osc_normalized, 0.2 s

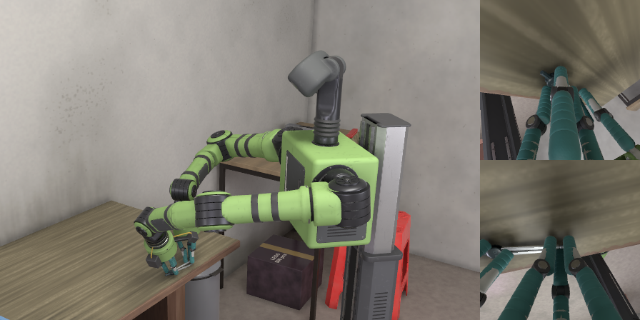R 363 -252 740, -8 -6 -100, -40 -91 8, 10. L 421 -202 740, -29 -43 -85, 50 -83 25, 22. Camera 555 1298 1563, -20 -93 -31, -98 21 3

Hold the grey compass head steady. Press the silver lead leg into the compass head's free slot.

[0.004, 0.000, -0.001, 0.007, -0.016, 0.000, 0.84, 0.000, 0.000, 0.000, 0.000, 0.000, 0.000, 0.64]
